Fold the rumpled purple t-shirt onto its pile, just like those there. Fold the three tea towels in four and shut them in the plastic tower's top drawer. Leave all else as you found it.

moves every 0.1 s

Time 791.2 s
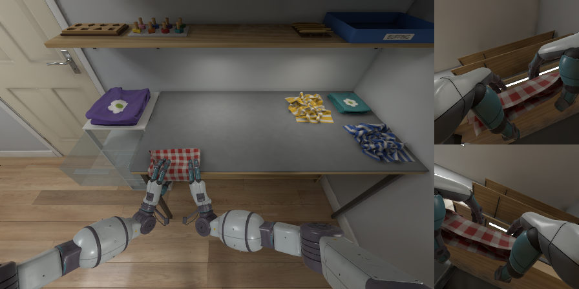C549 R473674370478507597498400507089t522503653i530613655m506613655e580640283 L442675370533507594498600493102t522503653i530381655m505381655e372624252 E500549

Rt500508500i500492500m500492500 Lt500491500i500507500m500508500
R500499500t500510500i500490500m500490500 L500498500t500490500i500509500m500510500
Rt500511500i500490500m500489500 Lt500490500i500510500m500511500
Rt500510500i500495500m500495500 L500498500t500489500i500511500m500511500
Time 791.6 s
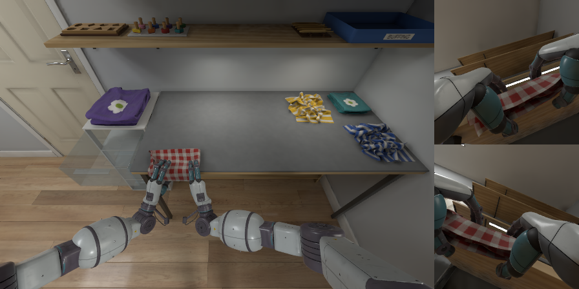C549 R473673370478507597498400507068t522513653i530601655m506601655e580640283 L442674370533507594498600493079t522491653i530391655m505392655e371623252 E500549

Rt500503500i500495500m500495500 Lt500489500i500511500m500511500
Rt500502500 L500499499t499497500i500504500m500505500
R500499499t500504499i500496499m500497499 L500499499t499498500i500504500m500504500
Rt501519497i500487498m500493498 L500498500t500498500i500503500
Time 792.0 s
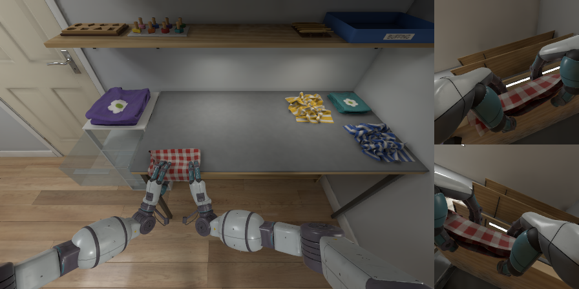C549 R473673370478507597498400507057t522519653i530596654m506597655e580640282 L442674370533507594498600493062t521483653i529400655m505402655e371623252 E500549

Rt502528495i500481497m500489498 L500498500
Rt501519497i500487498 Lt501488499i500509499m500505499
Rt500510499i500496500 L500498499t500499500i500501500m500501500
Rt500506499i500498500m500497500 Lm500499500
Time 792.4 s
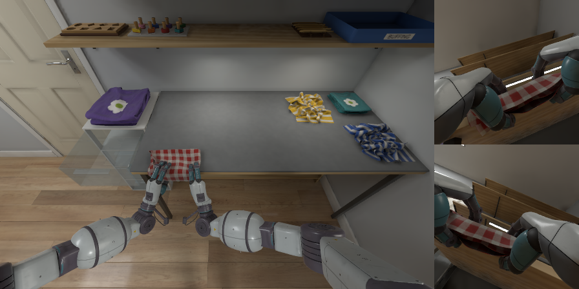C549 R474673369478507597498400507036t522530652i530584653m506587653e580640282 L442673370533507594498600493049t522476653i529407654m506406654e370623251 E500549

R500498500t500504500i500499501m500498501 L500498499
R500498500t500504500i500500501
Rt500503500 L500499500
R500499499 L500499499
